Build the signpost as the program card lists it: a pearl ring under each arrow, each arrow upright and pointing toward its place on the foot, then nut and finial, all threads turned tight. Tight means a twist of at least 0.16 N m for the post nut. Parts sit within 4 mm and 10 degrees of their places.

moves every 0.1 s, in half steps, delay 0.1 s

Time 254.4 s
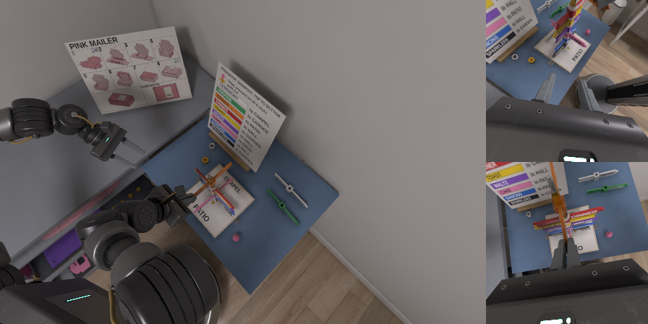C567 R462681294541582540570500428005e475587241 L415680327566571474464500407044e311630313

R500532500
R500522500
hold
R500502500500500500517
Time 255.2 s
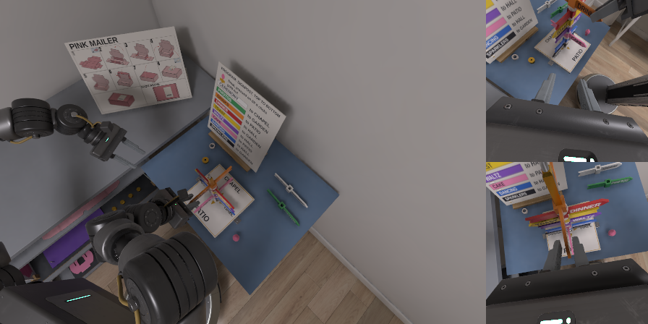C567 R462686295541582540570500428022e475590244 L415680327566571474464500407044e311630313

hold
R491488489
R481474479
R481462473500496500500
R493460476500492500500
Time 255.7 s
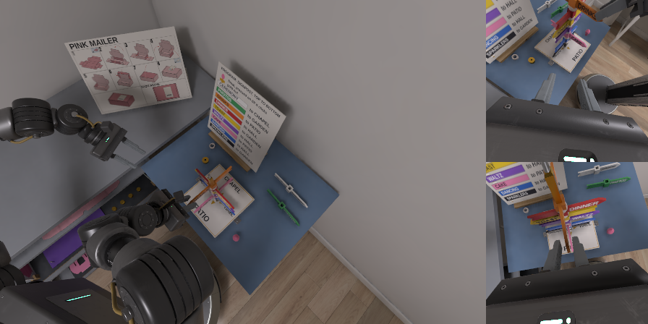C567 R459681291541582540570500429022e474587241 L415680327566571474464500407044e311630313

R521460485500484500500
R550464495500476500500e574476456
R572464502500468500500e605482449
R584464504500464500500e623492442
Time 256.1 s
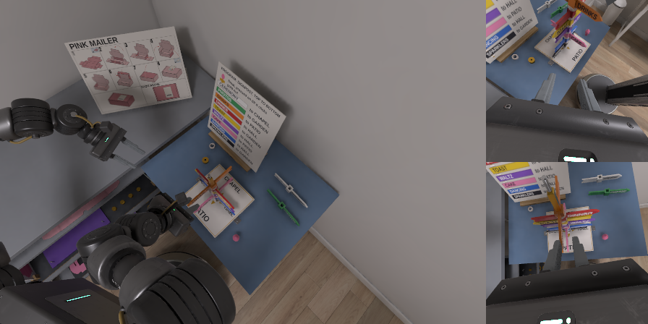C567 R467673290534582546581500441022e487582232 L415680327566570474464500407044e311630313

R586462507500462500500e634504435
R586462507500462500500e634516427
R586462505500462500500e628526423
R584464504500462500500e620534420
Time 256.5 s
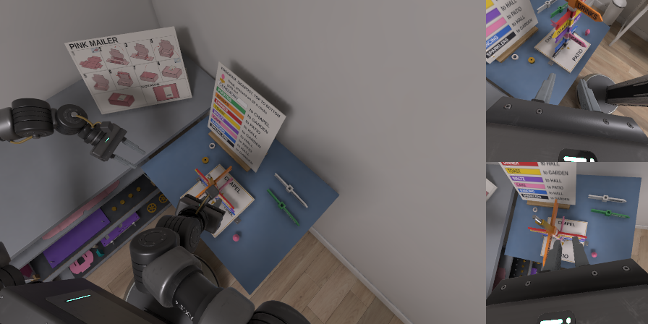C567 R485666291520582554594500465022e514585218 L415680327566571474464500407044e311630313

R578466504500466500500
R570470504500470500500
R554476503502476500500
R538482502502482500500
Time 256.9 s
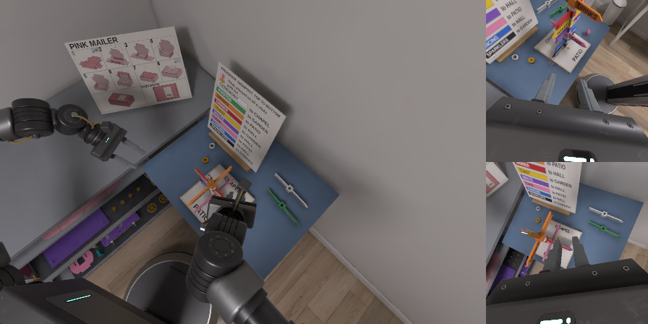C567 R499660292508582557599501485022e532592206 L415680326566571474464500407044e311630313

R518490501
R506496500
hold
hold
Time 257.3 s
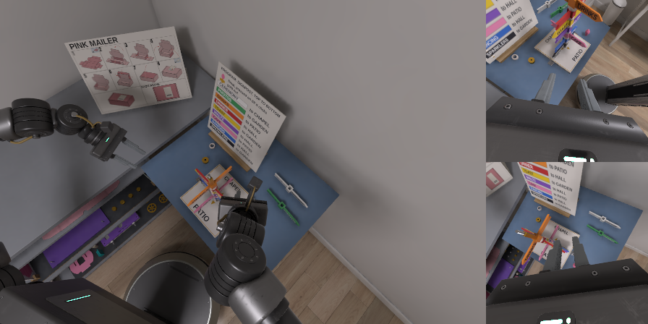C567 R502658292506582558599501489022e535594203 L415680327566571474464500407044e311630313

hold
B504500500
B516500500
B533500500
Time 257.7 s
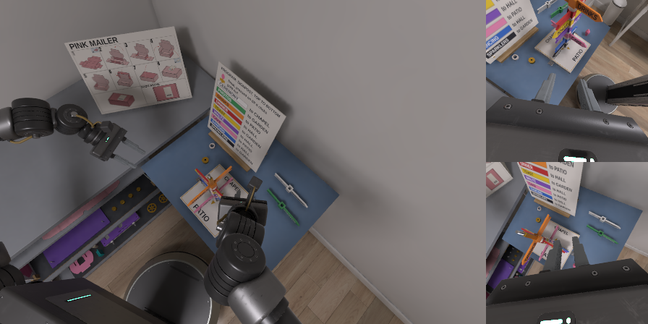C567 R502658293506581558599501489022e536594206 L415679328566571475464500407044e312630315

R504506508498498500500 B546500500
B553500501
B550500501
B541500500
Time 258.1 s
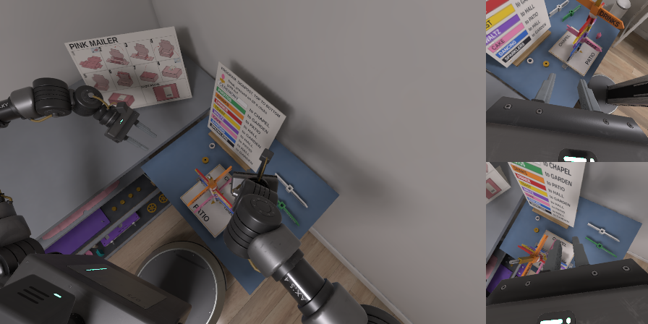C567 R511659314505582557600501490022e544594224 L424680348566571474464499407044e320630334

B526500500
hold
hold
hold
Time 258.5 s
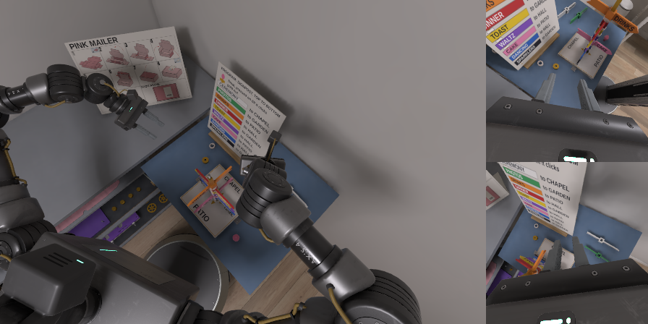C567 R514659319505582557600501490022e547594230 L427680353566571474464500407044e323630340

hold
hold
R502502504
hold
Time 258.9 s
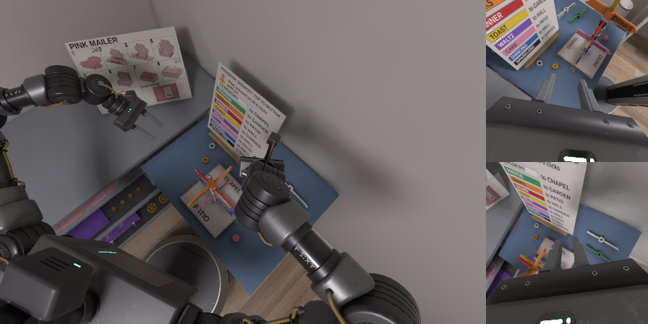C567 R514659319505582557600501490022e547594230 L427680353566571474464500407044e323630340

hold
hold
hold
L516516507500496500500
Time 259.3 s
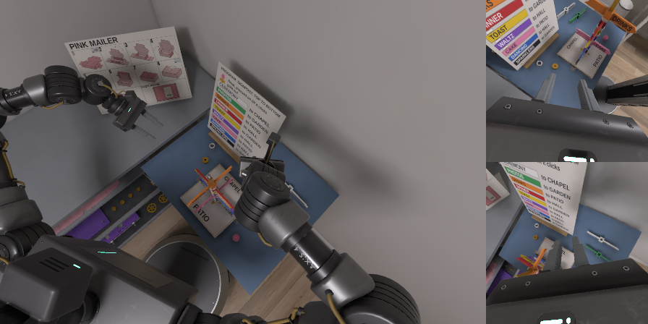C567 R513658319505582557600500490022e547594230 L426680353566571474464500407044e323630340

L531534514500494500500
L551552519500490500500
L563566521500486500500
L571576524500482500500
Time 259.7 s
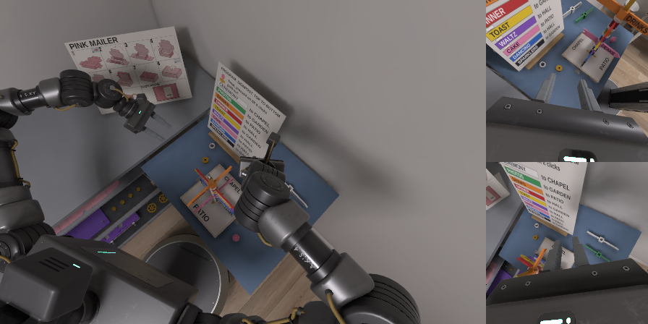C567 R513658319505582557600500490022e547594230 L436689357567571479470500405044e330635344

L571580526500482500503
L573580526500482500500
L575580526500482500500
L575582526500482500500
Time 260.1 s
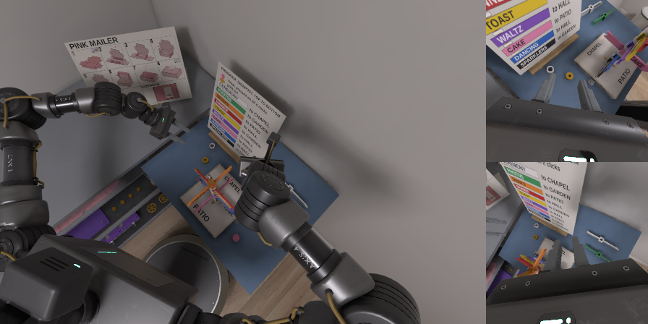C567 R513658319505582557600500490022e547594230 L450706362569571486482499402045e344644350

L573582526502482500503e571546516
L571578526502482498500e569544512
L563568523502484498500e564542507
L549554519500486500500e550540505
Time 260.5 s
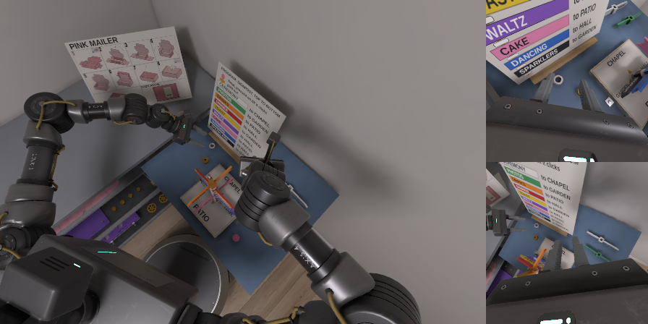C567 R513658319505582557600500490022e547594230 L465721367571571495493499400048e358653353

L533538512500490500500e534528504
L518518507
hold
hold
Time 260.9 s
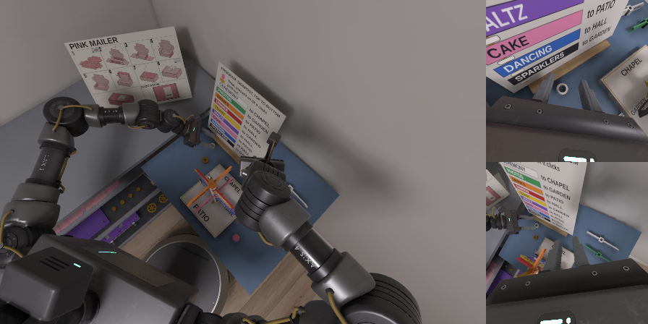C567 R513658319505582557600500490022e547594230 L469726369571571498497499400048e363657353

hold
hold
L500514500
L498528502
L498538502
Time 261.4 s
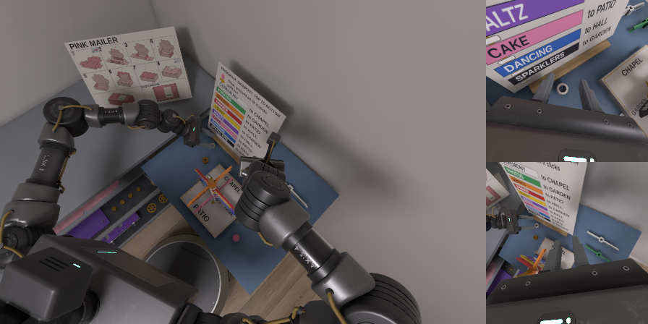C567 R513658319505582557600500490022e547594230 L469728369571571498497499400048e363659353

L500536502
L500536500
L498530500
L498518500
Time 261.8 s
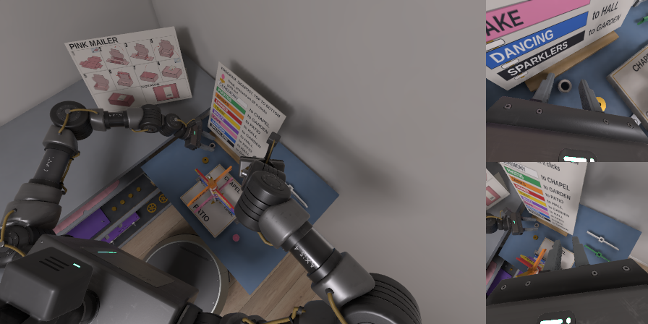C567 R513658319505582557600500490022e547594230 L469735370571570498497500400047e364663353

L498518500500500502460
L500514500498500502460
L500512500498500502460
L502498500500500500468
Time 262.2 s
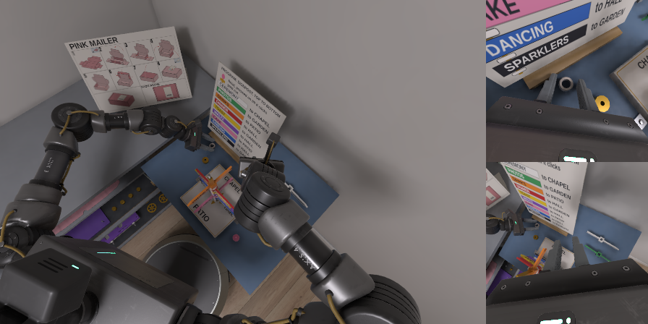C567 R513659319505582557600500490022e547594230 L469737370571571498498500400027e364664353

hold
hold
L500496500
L500484500
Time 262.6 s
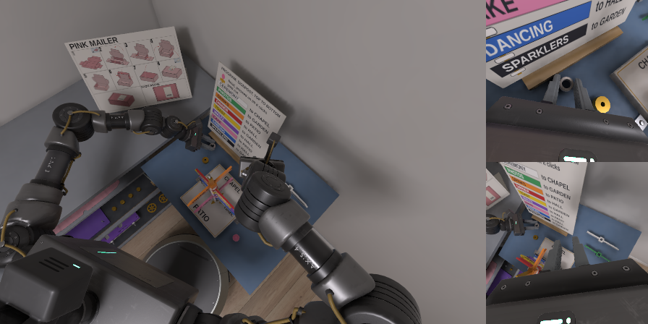C567 R513658319505582557600500490022e547594230 L469737370571571498498500400026e364664353

L500466500
L500454496500502500500
L501450488500506500500
L501444476500514500500
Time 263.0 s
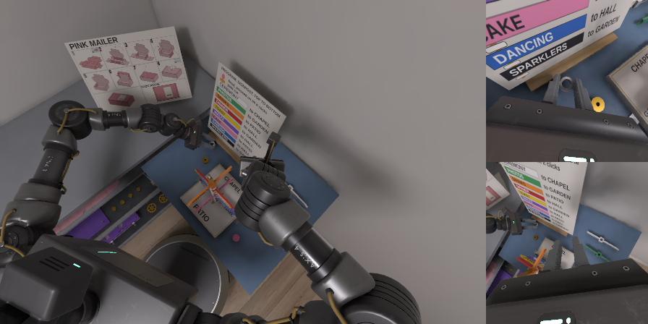C567 R513658319505582557600500490022e547594230 L469730369571571498497500400026e363659353

L502436462498520500500
L501426448498528500500
L501418436500534500500
L502414432500538500500
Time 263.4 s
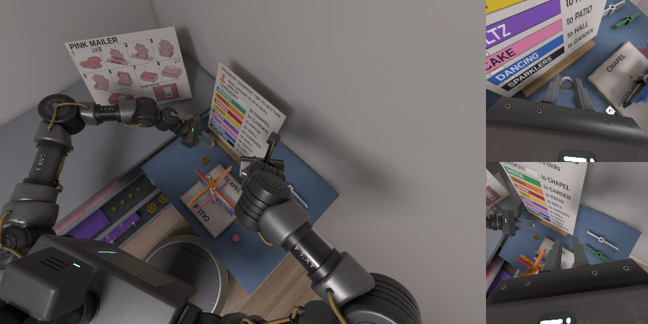C567 R513658319505582557600500490022e547594230 L469717361570570486481500402026e362649353

L504414430500538500500
L502414430500538500500
L502412430500538500500e519432485
L502412432500536502500e521434483
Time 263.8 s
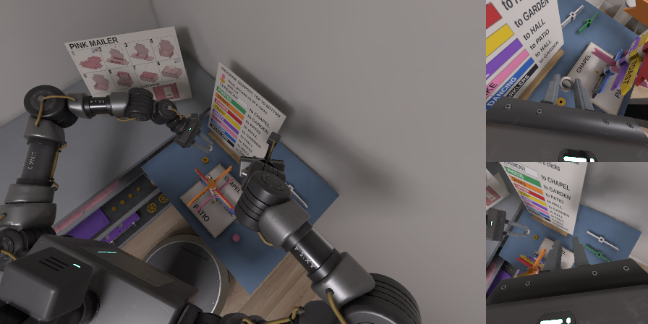C567 R513658319505582557600500490022e547594230 L470699346564571469456500410026e364637350

L502414432500536502500e523442483
L500414432498536500500e523446481
L500412432498538500500
L498414432498538500500
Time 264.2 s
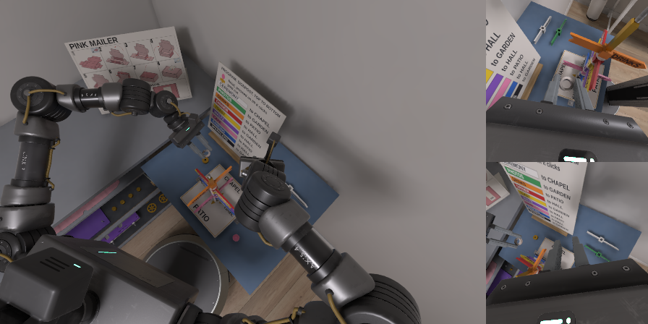C567 R513658319505582557600500490022e547594230 L470681332553571454434500425026e369625346

L499416434500536500500
L499422440500534500500
L499428446500530500500
L500446458498524500500
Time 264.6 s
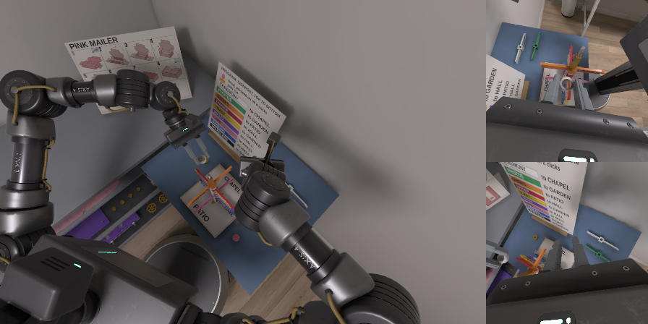C567 R513658319505582557600500490022e547594230 L470664319540571442418500443026e375614341

L500462470500518500500
L499480486
hold
L500500500498500500500
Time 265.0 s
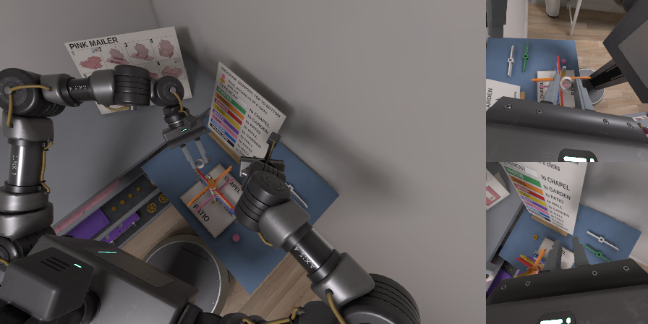C567 R514658319505582557600500490022e547594230 L470657314534571438412500452026e378611339

hold
L500500500
L506500492
L517500479
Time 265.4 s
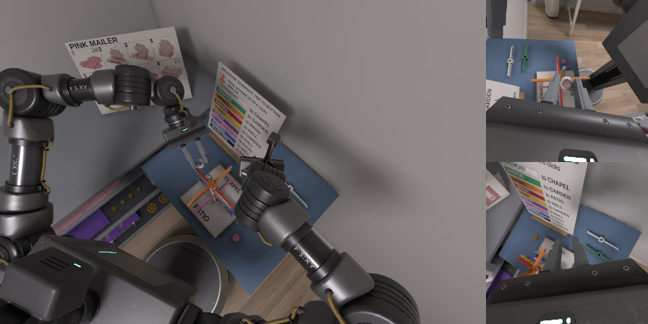C567 R513658319505582557600500490022e547594230 L470657314534570438412500452026e378611339

L526502469
L530504464
L526508469
L515516483500498498500
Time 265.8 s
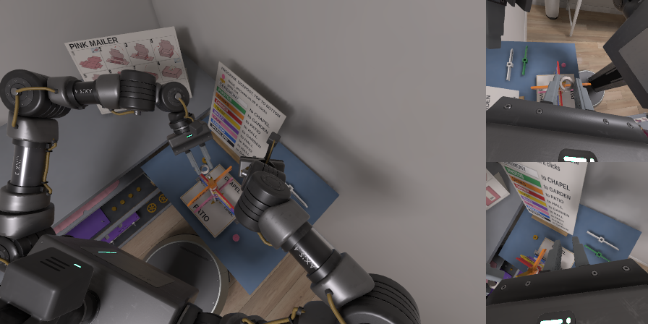C567 R514658319505582557600500490022e547594230 L475658308533571438412499452026e383612338

L506522494
L500524498
L498524500
L500522500
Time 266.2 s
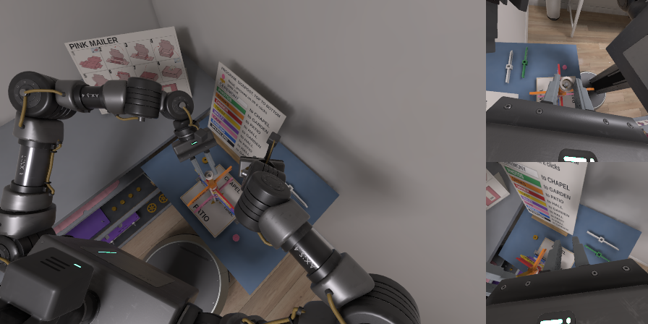C567 R513658319505582557600500490022e547594230 L476662306535570438413500451026e383615340

L500518500
L500516500
L500514500
L500514500
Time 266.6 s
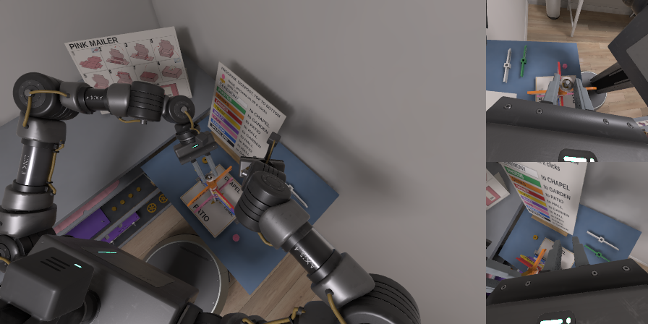C567 R513658319505582557600500490022e547594230 L477666306535570438413500451026e384617341

L500514500
L500516500
L500526500
L498540500
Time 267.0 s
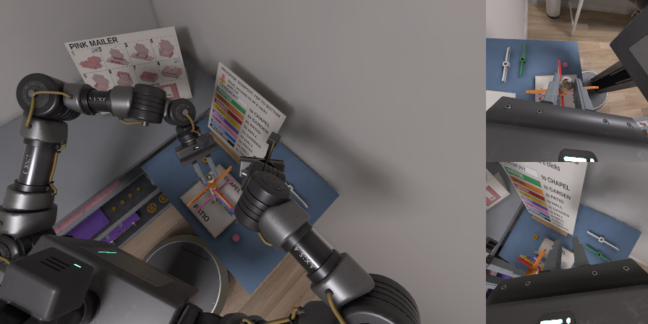C567 R513658319505582557600500490022e547594230 L477669306535570438413500451026e384619341

L500546500
L500542500
L500534500
L500526498
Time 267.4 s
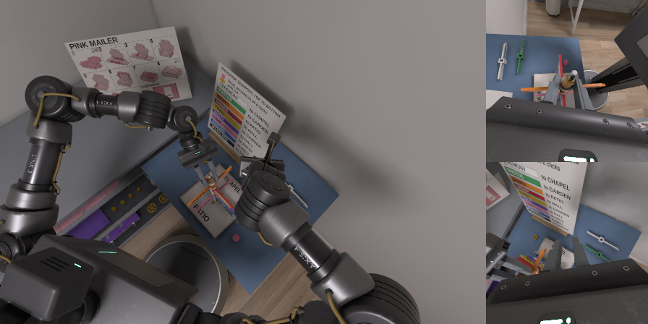C567 R513658319505582557600500490022e547594230 L477678306535570438413500451026e385623343

L500516500
hold
L500502500500500502517
hold
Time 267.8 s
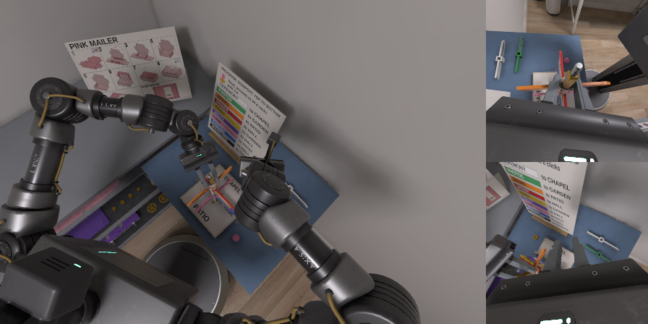C567 R513658319505582557600500490022e547594230 L477681306535570438413500451026e385624344

hold
hold
hold
hold
